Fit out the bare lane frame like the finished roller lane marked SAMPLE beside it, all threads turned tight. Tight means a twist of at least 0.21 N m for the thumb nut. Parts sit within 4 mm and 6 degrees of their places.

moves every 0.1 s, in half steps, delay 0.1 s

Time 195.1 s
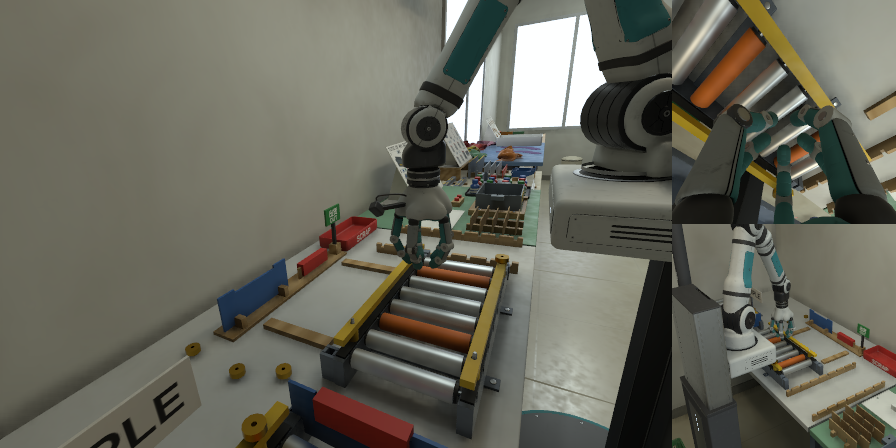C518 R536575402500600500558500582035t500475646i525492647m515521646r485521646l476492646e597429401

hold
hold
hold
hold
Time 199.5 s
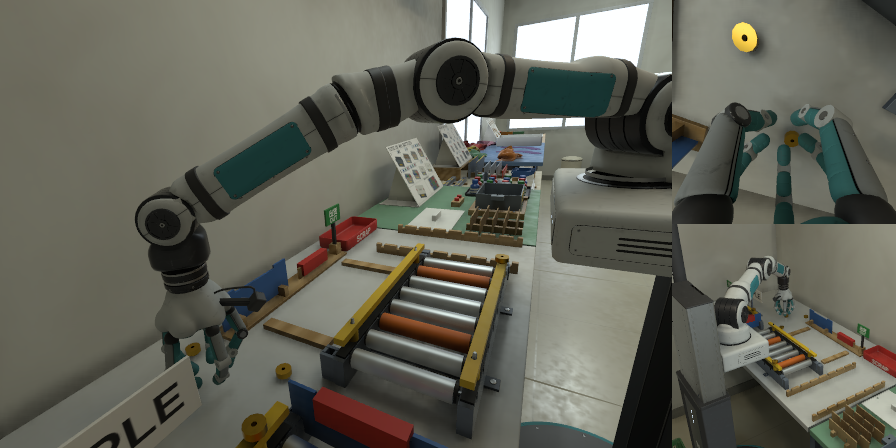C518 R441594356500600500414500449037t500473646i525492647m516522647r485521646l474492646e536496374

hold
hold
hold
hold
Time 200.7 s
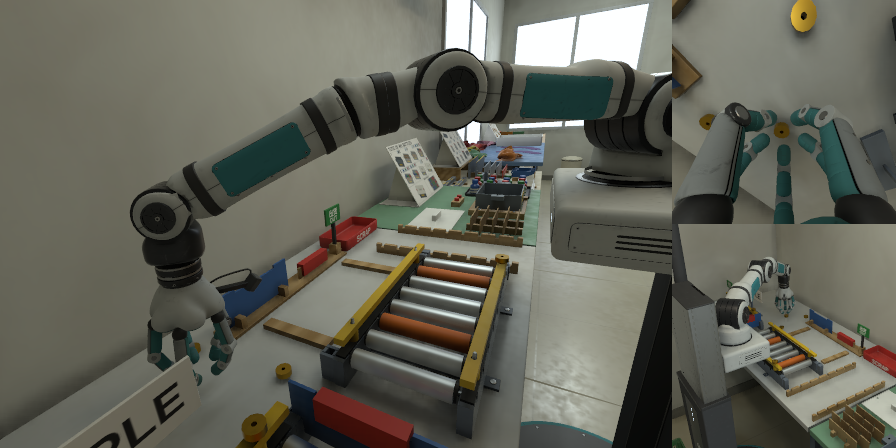C518 R438592355497600499460498409037t500473646i525492647m516522647r485521646l474492646e536499374

R486494492504418506500
R492502494502440505500
R496510498501464503500
R500508500
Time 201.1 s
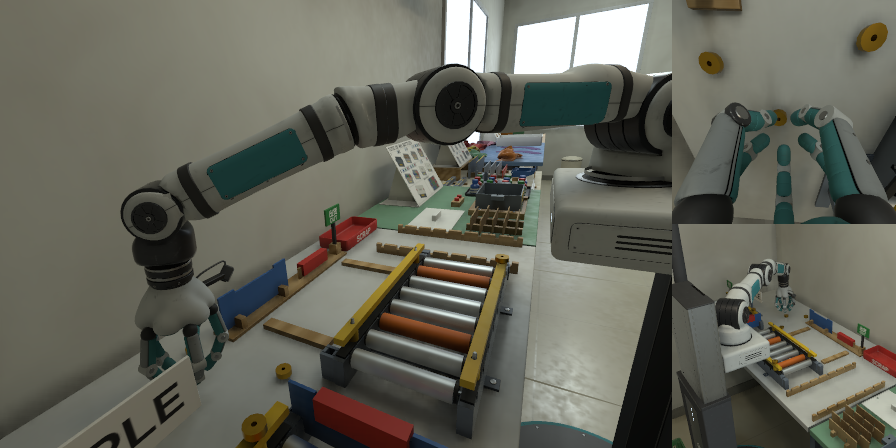C518 R434592353494600499516500401037t500473646i525492647m516522647r485521646l474492646e535504373

R504502502500496500500
hold
hold
R504498500
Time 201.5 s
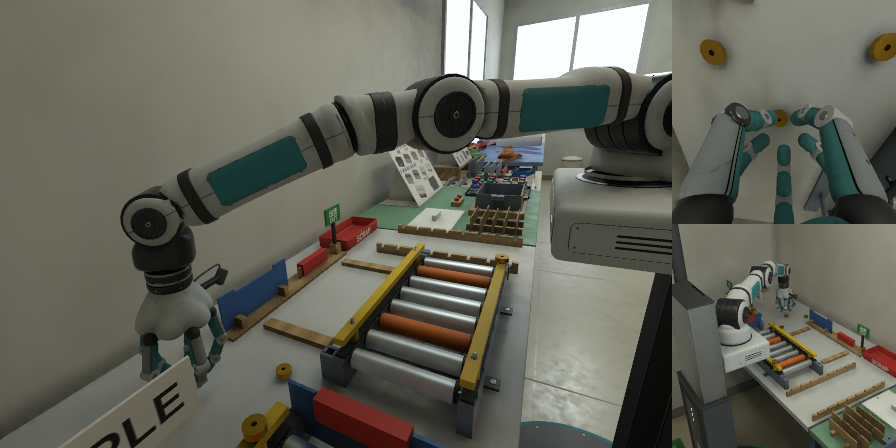C518 R433593353494600499523500403037t500473646i525492647m516522647r485521646l474492646e535506373

hold
hold
R506496500
hold
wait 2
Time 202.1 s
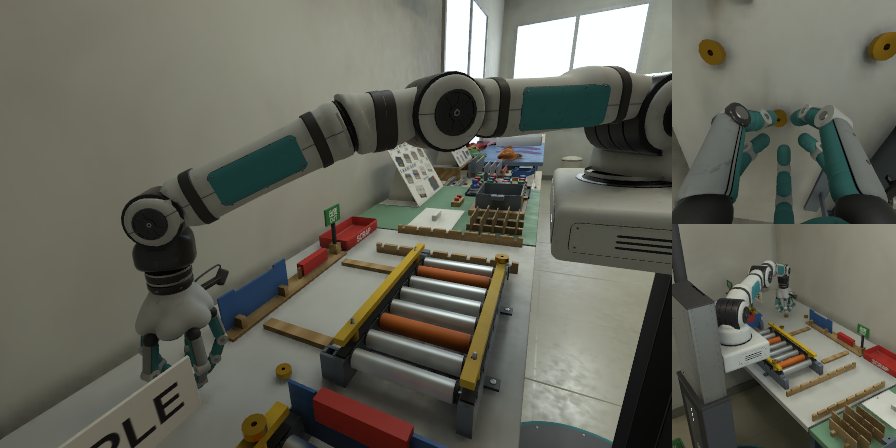C518 R434594353494600499523500403037t500473646i525492647m516522647r485521646l474492646e535506373

R497490503500500504500
R488486503499502508500
R490494502
R497508501498500504500
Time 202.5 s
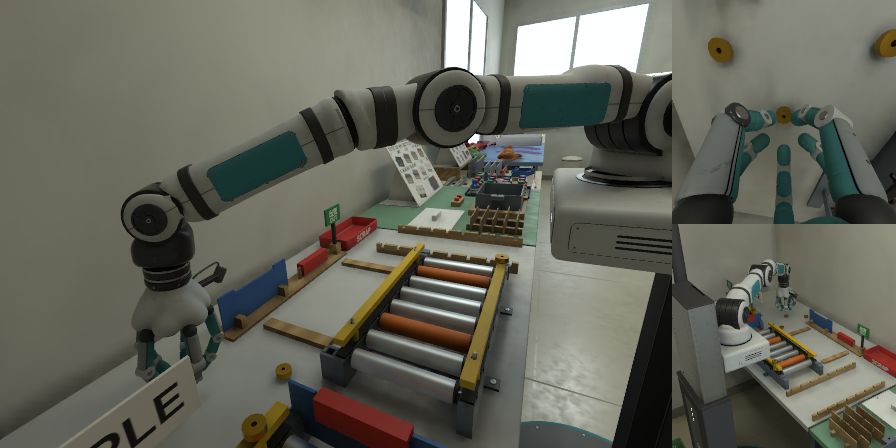C518 R431592353490599498522501402037t500473646i525492647m516522647r485521646l474492646e535504374

R502508501
hold
hold
R504496502
hold
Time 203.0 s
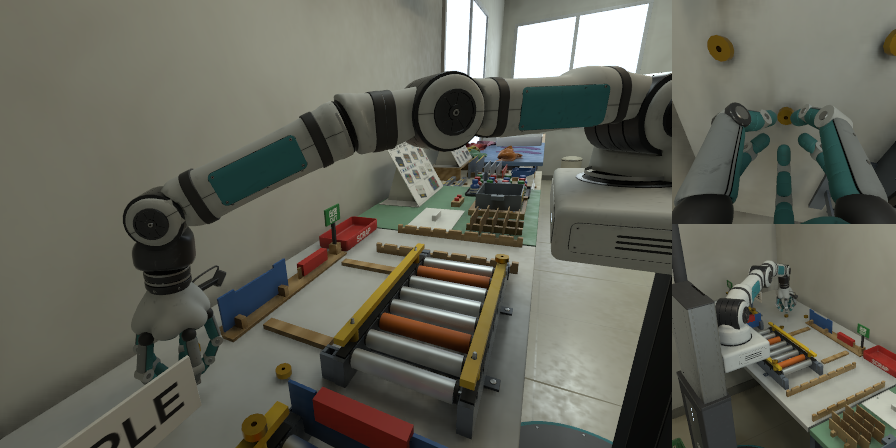C518 R431594353489599498522500403037t500473646i525492647m516522647r485521646l474492646e535506374

R504500502
R504512502
R504524502
R504534502
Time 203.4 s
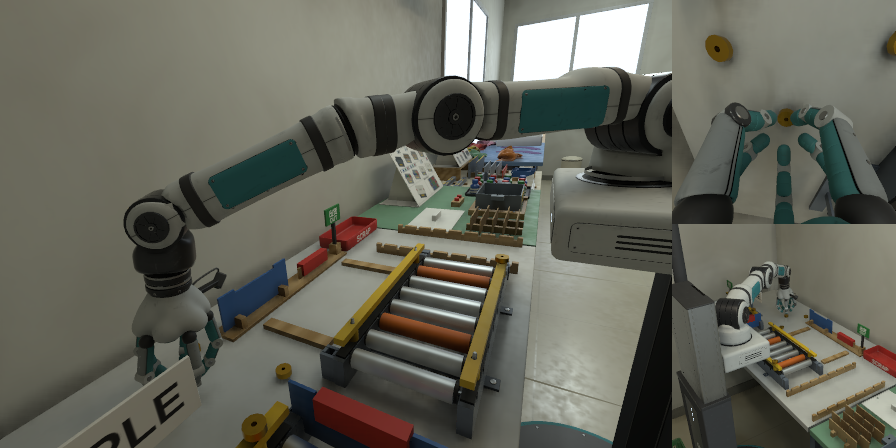C518 R431596353489599498522500403037t500473646i525492647m516522647r485521646l474492646e535507374

R504536502
R504530502500500500500
R504522500
R506512500
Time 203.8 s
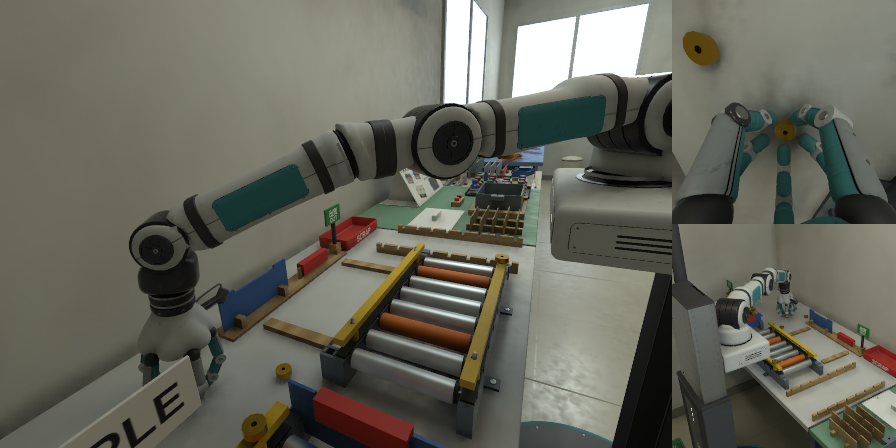C518 R431603353490599498522500403037t500473646i525492647m516522647r485521646l474492646e535515374

hold
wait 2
Ri501500500
R506496502
R506494502
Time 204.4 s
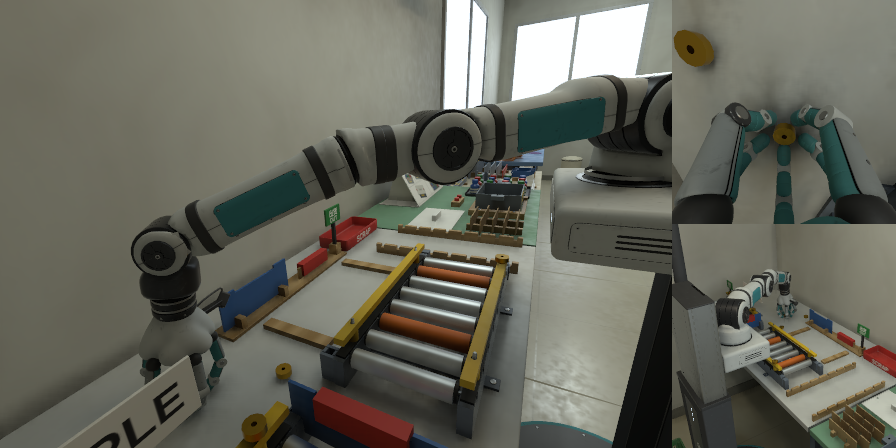C518 R431604353490599498522500403037t500473646i525492647m516522647r485521646l474492646e535517374

hold
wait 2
Rt500503500i497501500m498497500r502498500l503501500
Rt500504500i495501500m497496500r503497500l504501500
Rt500504500m497496500r503496500l504501500
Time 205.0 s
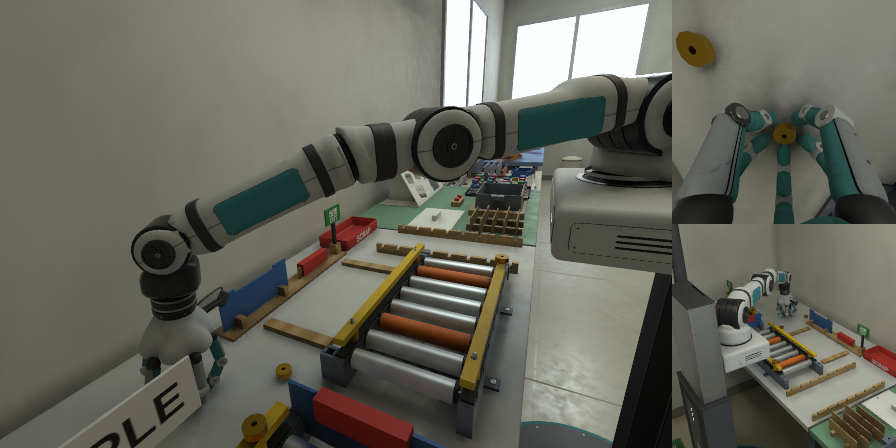C518 R431604354490599498522500403036t500473646i526492647m515521647r485521646l475492646e535516374

Rt500504500i495502500m497496500r503496500l505501500
Rt500504500i495502500m497496500r502496500l504501500
Rt500504500i495502500m497496500r503496500l505501500
Rt500504500i495502500m500499500r500499500l501500500
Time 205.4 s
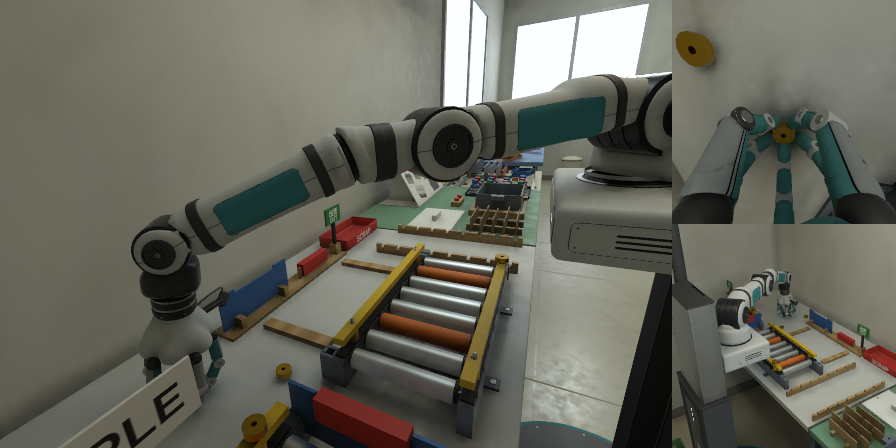C518 R431604353490599498522500403026t500479646i520494647m512517647r488517647l480493647e535516374

Rt500502499i496501498m497496498r502497498l504501498
R504498502t500506496i490503494m493490494r507491494l510504494
Rt500511493i484505489m489485489r511485490l517506490
Rt500512493i482505489m488484488r511485489l518506489
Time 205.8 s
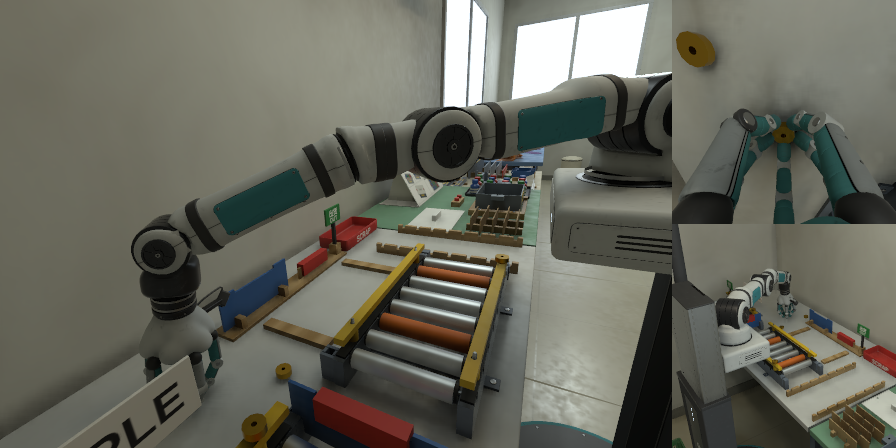C518 R431604354490599498522500403023t500480646i518494647m511516647r489516647l481493646e535517374

Rt500511494i483505490m488485489r511485490l517507490
R508482501m489485490
R511458500500498500500
R520444498502492501500
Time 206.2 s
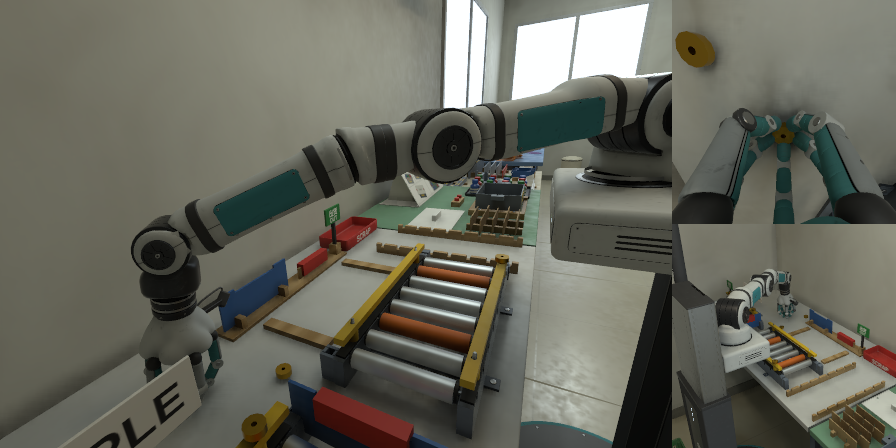C518 R431603354490599498522500403021t500481645i517495646m511515646r489515646l482493646e535515374

R538452498503486499500
R549460497503482499500
R554464496503480499500
R568468494503472499500
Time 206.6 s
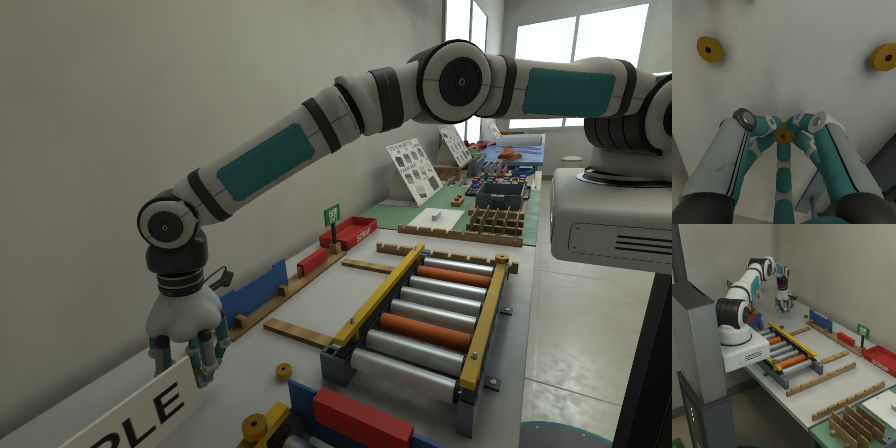C518 R437594353490599498531502405021t500481645i517495646m511515646r489515646l482493646e537494373

R586474493503466497500
R597476491503460497500m488486490r511486490l516508491
R603476491503458497500
R608474491503456497500
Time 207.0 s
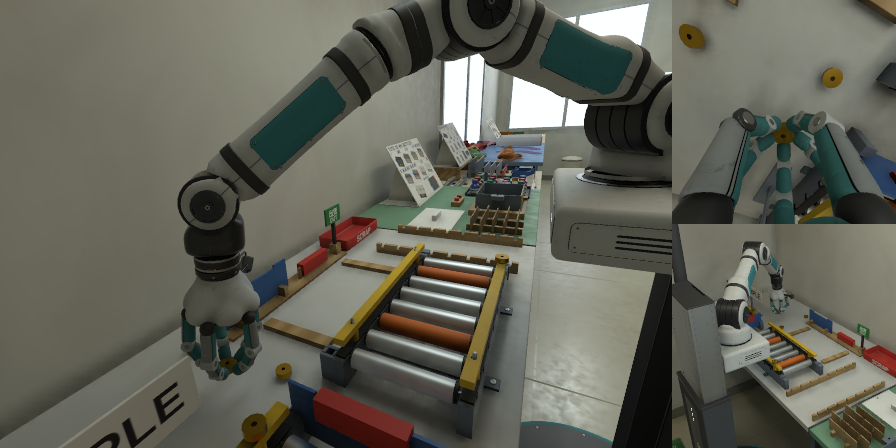C518 R453588351491600498553503415021t500481645i517495646m511515646r489515646l482493646e545473373

R610474492504456495500
R608474491504456495500
R608474491504456495500
R609474489503456497500
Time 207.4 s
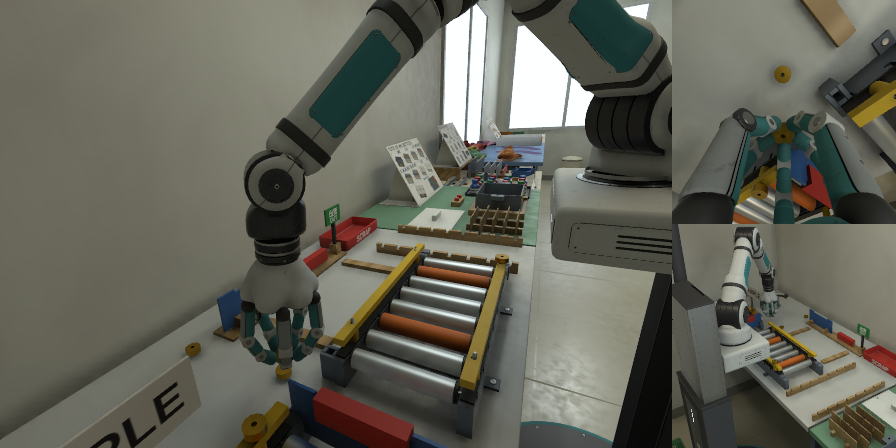C518 R476584349493600499577504436021t500481645i517495646m511515646r489515646l482493646e556456372

R608476491503456497500
R608476491503454497500
R606474490502454494500
R606474490502456494500
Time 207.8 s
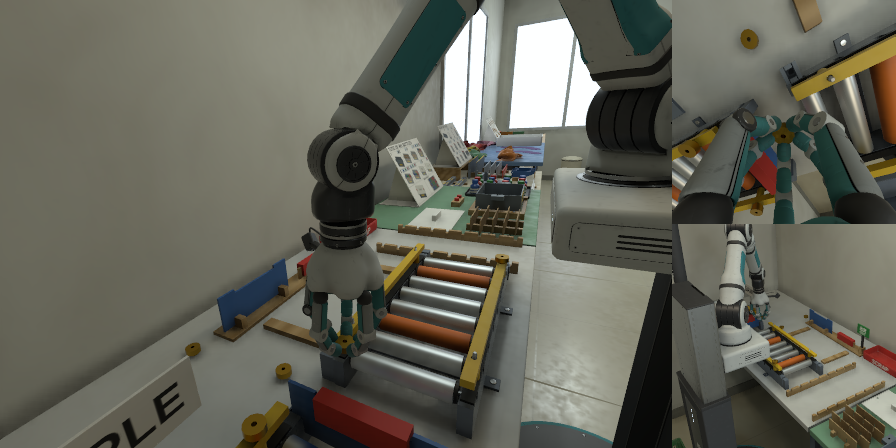C518 R499579347495600499594504465021t500481645i517495646m511515646r489515646l482493646e570443372

R608474491502456496500i483504491l516509491
R608474491502456496500
R606476490502456496500
R602486491502458496500
